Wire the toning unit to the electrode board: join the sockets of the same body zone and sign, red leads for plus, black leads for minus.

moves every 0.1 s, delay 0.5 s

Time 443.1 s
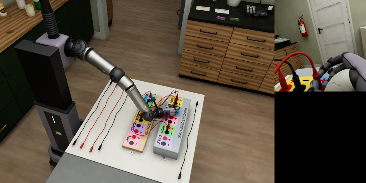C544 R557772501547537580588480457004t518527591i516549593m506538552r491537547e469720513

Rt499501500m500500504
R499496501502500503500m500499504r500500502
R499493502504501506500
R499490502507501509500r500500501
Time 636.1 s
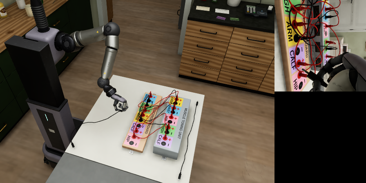C544 R477761479501580440600495495001t515529590i516547591m505538553r491536547e463667548

R519525496t504520488i504482487
R511523497
R505515499498500500500t503520487i504481486
hold
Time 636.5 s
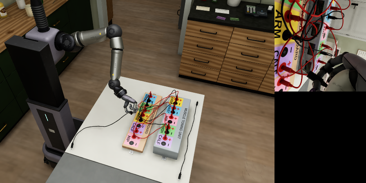C544 R492762476502564423600498501001t515529590i516547591m505538553r491536547e465673551

R500502501
hold
hold
hold
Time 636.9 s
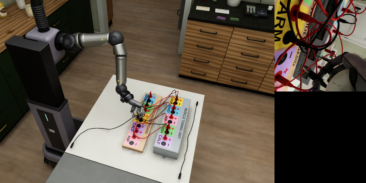C544 R501770474503553416600500503000t516529590i515547591m505538553r491536547e467682548

hold
hold
hold
R501505499497499503500
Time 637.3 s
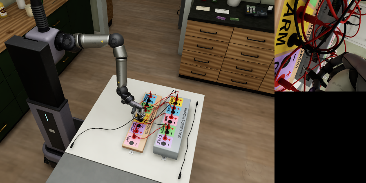C544 R501772474502553415600500503000t516530590i516547592m505538553r491536547e467684547

R504511497495498507500
R505515495492497510500
R505516496492496510500
R503514498493496509500
R501512499495497507500
Rt502521486i505479484
Rt502523484i505477482
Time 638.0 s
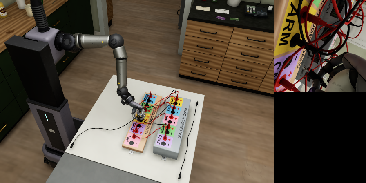C544 R502774473502551414600503504000t516530590i516547592m505538553r491536547e467685546

Rt503524483i506477481
R498500500499500500500t503525482i506476480
hold
hold
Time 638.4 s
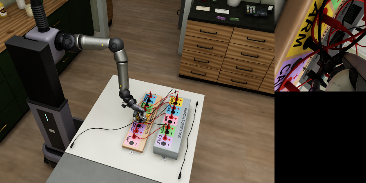C544 R503778472500544410599514507000t516530590i516547592m505538553r491536547e467689543

hold
hold
R498501501502500501500
R497503501503500502500
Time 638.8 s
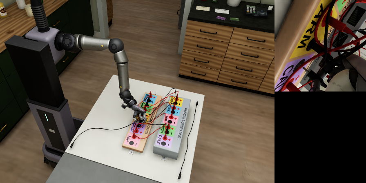C544 R503779472500543410599515507000t516530590i515547592m505538553r491536547e467690542

R497505502503500502500
R497506502
hold
hold
hold
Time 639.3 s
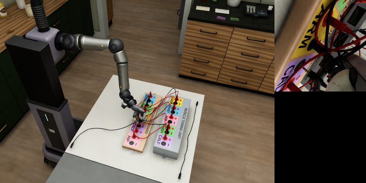C544 R503780472499544410598516507000t515530590i515547592m505538553r491536547e467690542

hold
hold
R499502499
R499503499500499500500
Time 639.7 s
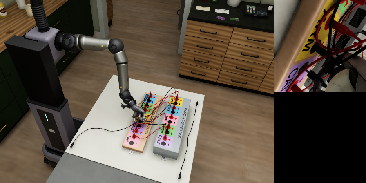C544 R503781473499546411598517507000t515530590i515547592m505538553r491536547e467690542

R498502500501499498500
R497502501501499496500
R496501502502500494500
R495501503502500493500
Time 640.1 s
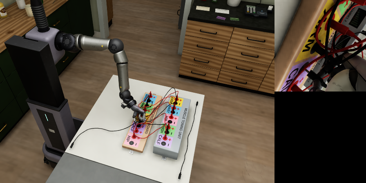C544 R503781473499546411598517507000t515530590i515547592m505538553r491536547e467690542

R495501504502500492500
R495501505502500491500e500504499
Re500504499
hold
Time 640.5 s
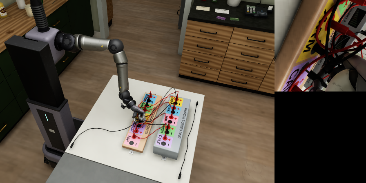C544 R502782473500547412599514508000t515530590i515547592m505538553r491536547e467690542

hold
hold
R498501502501499500500
hold
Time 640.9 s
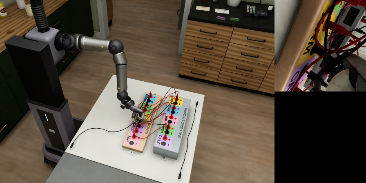C544 R502782473505549413600505508000t514530590i515547592m505538553r491536547e467690541

R498501502501500499500
R497502502501500496500
R497504502501500493500
R497505502501500491500
R497506502501500491500
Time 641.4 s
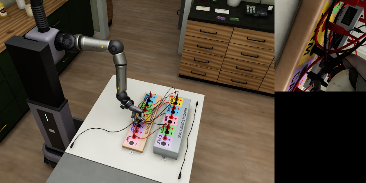C544 R501782474506549413600503508000t514530591i515548593m505538553r491536547e467691541

R497507501
R497506501t505525481i507475478
R497506500
R496507500500500499500
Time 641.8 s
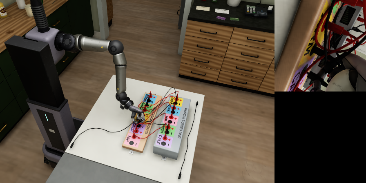C544 R501782474508550414600500508000t514530590i515548593m505538553r491536547e467692540

R496508501
R496509502
R498509502501500501500
R499510502
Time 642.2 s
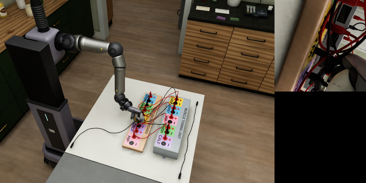C544 R501783474511549414599492508000t514530590i515548593m505538553r491536547e467694538

R499509500
R498509499
hold
R497509500
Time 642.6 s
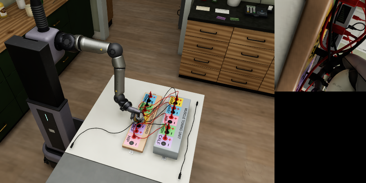C544 R501783474512549414599490509000t513531590i515548593m505538553r491536547e466695538

hold
hold
R498503500500500501500
R498498500t507524482
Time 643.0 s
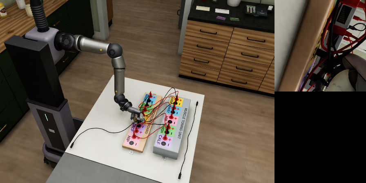C544 R501784474512549414599490509000t512531590i515548593m505538553r491536547e466695537

R499497500500499500500t506518488i505480485m500499502r501499502
Rt504505497i502494495m500500505r501499504
Rt503495500i500506499m500499508r501497506
R498498500499500500500t502493500i499508499m500500507r500499505
Rt501493501i498508499r500499505
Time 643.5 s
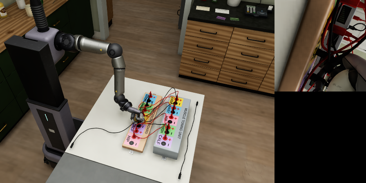C544 R501784474512550414599490509000t511531590i515548593m505538553r491536547e466695537

Ri499504500m500500502
Rt500499500i500501500
Ri500499500
R500495501500500503500
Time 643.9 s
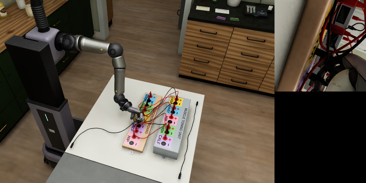C544 R501783474513550414599490509003t514528590i516551592m505537559r492534552e466694538

R500491501499501506500
R500488502499501508500e503488513
R500487502499501507500e503489514
R500491502500500505500
R500494502500500503500
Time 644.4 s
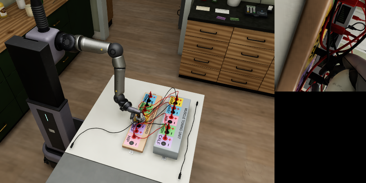C544 R501783474513549414599490509011t515523590i515556591m505537562r492534555e466694538

hold
hold
hold
R499500500
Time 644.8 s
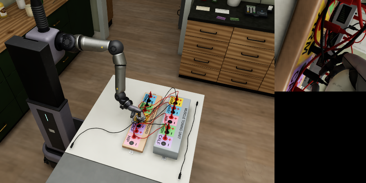C544 R501780474508550414600497508010t514523590i514556591m505537562r492534555e467691541

R499500500500501500500t500504500i500496500
hold
Rt500504500i500495500
R499499501i501495500
hold
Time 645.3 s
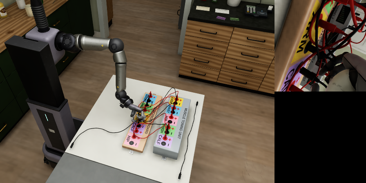C544 R501779474507550414600500508010t514523590i514556591m505537562r492534555e467689543

Rt500502500i500497500
hold
Rt500503500
Rt500501499i500498499
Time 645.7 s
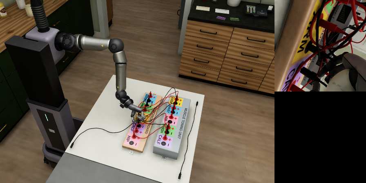C544 R501779474506550414600500507004t515527590i515551591m505537562r492534555e467690543

Rt501505497i502493497m500500498r500500498
Rt500501499i500498499m499500500r499500500
R499501501t501506498i501494497m500500499r500500499
R499503501t501511495i501490494m500500497r500500498
R500504501
